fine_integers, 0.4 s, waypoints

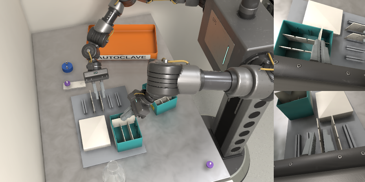R 620 -60 65, -3 83 -56, 100 4 0, 19. L 542 102 103, 67 3 -74, 4 -100 0, 1. Camera 657 810 1174, -15 -61 -78, -97 23 0
61959,-6045,6536,-15962,-16601,-8483,1946,54205,10164,10343,-29150,-539,-11292,84

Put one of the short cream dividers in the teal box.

61956,-6047,6537,-15961,-16601,-8483,1946,54154,10166,9191,-29146,-542,-11289,0
